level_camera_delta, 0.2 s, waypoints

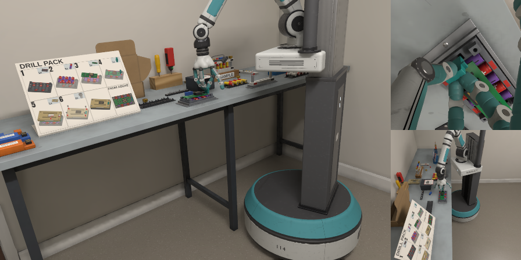R 28 301 1437, 3 100 -1, -84 2 -54, 6, tips 0 -11 146, 90 -29 145, 6 8 147, -7 9 146, -89 -29 145. Base. Camera 1183, -3 34 94, 100 8 0

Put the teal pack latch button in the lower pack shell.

R500502499504501494494t500513492i500500500m494488492r506491494l500500500 B500500500
